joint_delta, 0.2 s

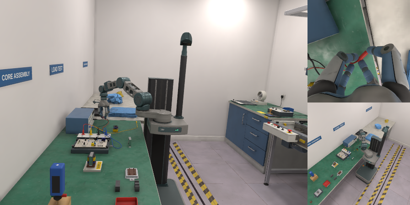R joints 100 39 59 56 -3 69 107, -339 -494 46, 8 4 -100, -46 89 0, 5, tips 0 -13 159, 43 0 157, 0 10 157, -32 0 157. Torso joints 582. Base. Camera 1808 -324 607, -97 14 -18, 13 99 6

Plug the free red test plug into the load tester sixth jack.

R502498497497499507501498t500498500i499500501m500498498r500500500 B500500500
